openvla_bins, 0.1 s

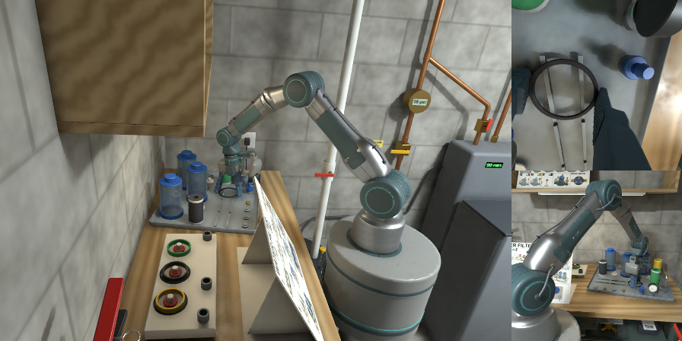R -74 95 1438, 12 92 36, 94 1 -34, 82. Base. Camera 720, 7 -90 -42

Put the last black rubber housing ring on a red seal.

128 126 127 128 128 128 225 128 128 128
